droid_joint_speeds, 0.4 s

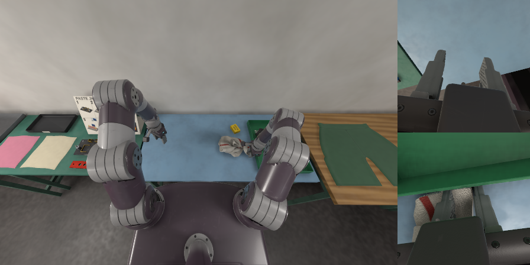R joints 27 56 32 80 10 10 53, 418 -365 14, 6 0 -100, -100 1 -6, 29. L joints 7 29 25 99 0 26 -37, 437 231 184, 0 0 -100, -51 -86 0, 50. Torso joints 791. Base. Head 0 56. Camera 15 -1 876, 56 0 -83, 0 -100 0

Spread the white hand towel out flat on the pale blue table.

[-0.01, 0.04, -0.03, -0.06, 0.02, 0.04, -0.01, 0.90, 0.00, 0.01, 0.00, -0.01, 0.00, 0.01, 0.00, 0.47, -0.001, 0.000, 0.000, 0.000, 0.00, 0.00]
